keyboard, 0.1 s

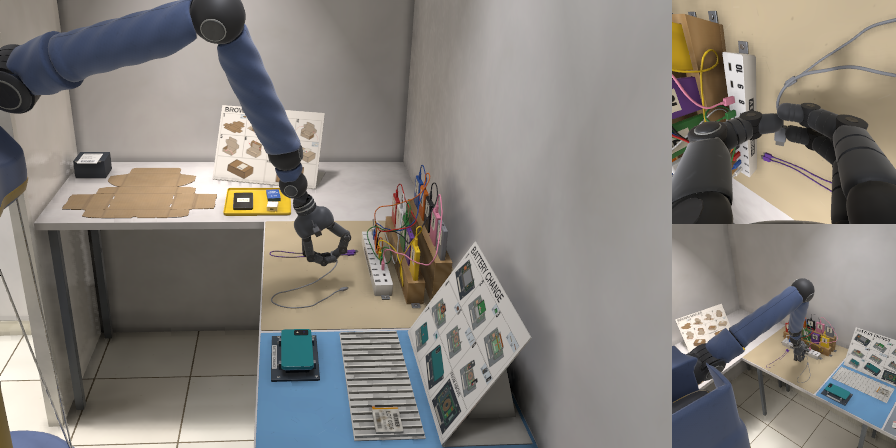R 17 923 1784, 43 90 11, -89 44 -11, 0, tips 0 -13 159, 15 2 160, -15 13 161. Base. Camera 1012, 1 42 91, 100 -3 0

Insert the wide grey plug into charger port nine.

> d5 r1 s1 k3 q6 l4
